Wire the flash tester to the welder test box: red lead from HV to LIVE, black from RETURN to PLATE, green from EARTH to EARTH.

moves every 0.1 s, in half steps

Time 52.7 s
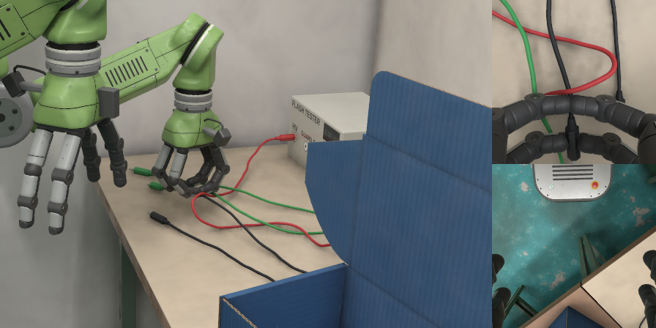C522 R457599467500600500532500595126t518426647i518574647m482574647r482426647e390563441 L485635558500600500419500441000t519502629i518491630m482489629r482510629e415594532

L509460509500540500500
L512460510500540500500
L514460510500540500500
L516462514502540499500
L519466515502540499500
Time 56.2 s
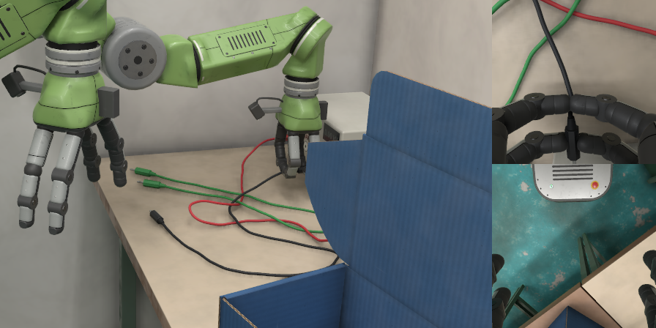C522 R457599467500600500532500595126t518426647i518574647m482574647r482426647e390563440 L529636587500600500475500597000t519503630i518491631m482488629r482510629e459577553

hold
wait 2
R497500499
hold
Lt499482485
hold
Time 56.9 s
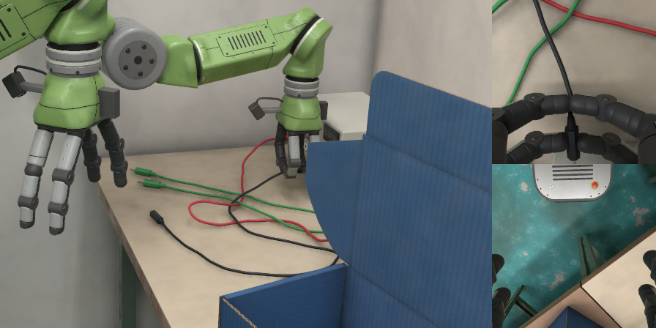C522 R458599467500600500532500595126t518426647i518574647m482574647r482426647e390564441 L529636587500600500475500597000t519502630i518491631m482488629r482510629e459577553

hold
hold
hold
Lt500482484
Lm500528480
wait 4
L508498503500494500500
L519498506500490500500
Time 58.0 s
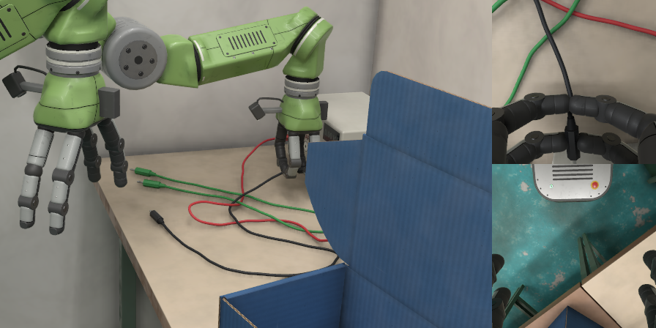C522 R457599467500600500532500595126t518426647i518574647m482574647r482426647e390564441 L530636588500600500474500597000t518502630i518491631m482488629r482510629e460576553

L522498507500492500500
L516498505
L513498502
L511496503
L511496503
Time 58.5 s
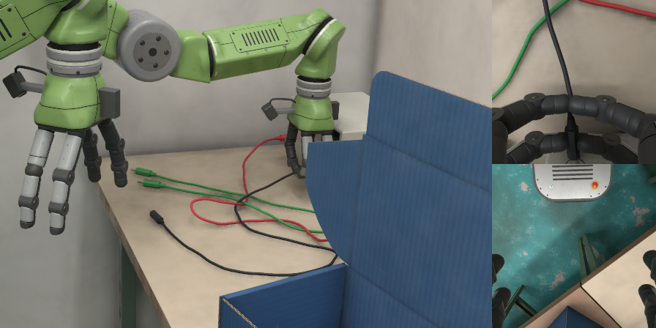C522 R458599467500600500532500595126t518426647i518574647m482574647r482426647e390564440 L534636589500600500470500596000t518502629i518491631m482488629r482510629e465573555

L509494504t500483486
L512494505
L514494506
L517494507r500474480
L518492509
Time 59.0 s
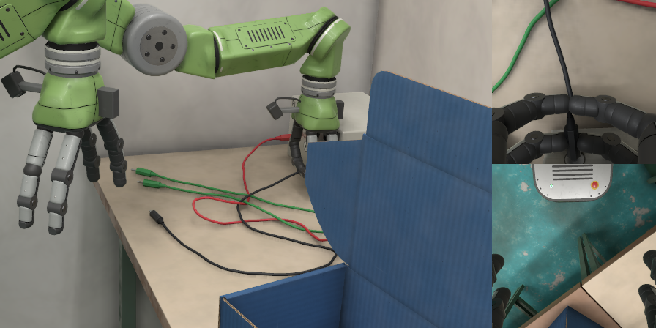C522 R457599467500600500532500595126t518426647i518574647m482574647r482426647e390564441 L536636590500600500470500595000t518502629i518490631m482488629r482510629e467572556

L521492509
L525490509
L523492509
hold
L511494503
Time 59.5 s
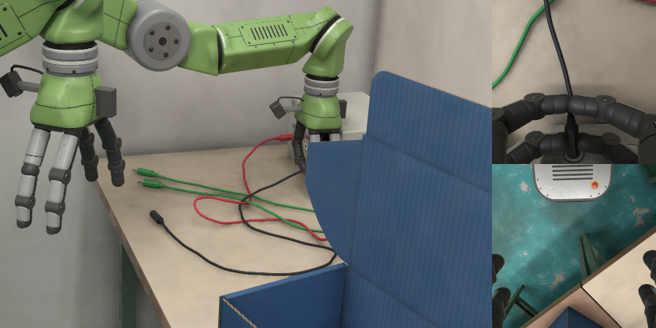C522 R457599467500600500532500595126t518426647i518574647m482574647r482426647e390564441 L537636590500600500470500595000t518502629i518491631m482488629r482510629e469570557

L504494503
L497496499
L494498497
L493498495
hold
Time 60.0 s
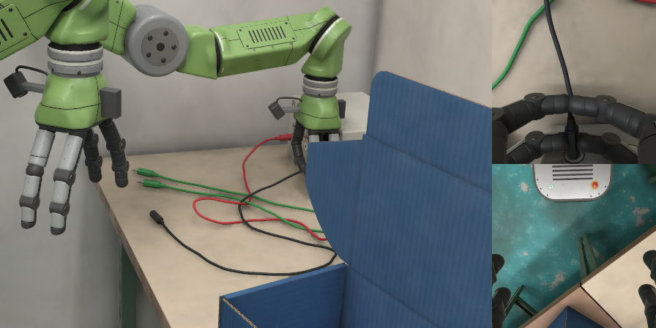C522 R458599467500600500532500595126t518426647i518574647m482574647r482426647e391564441 L537636590500600500471500596000t518502629i518491631m482489629r482510629e467572556

hold
L496498497m500527480r500474480
Lt500490491i500521483m500520486r500481487
L497498499t500505498i500504494m500505496r500496496
Lt500516502i500492499m500494501r500508501
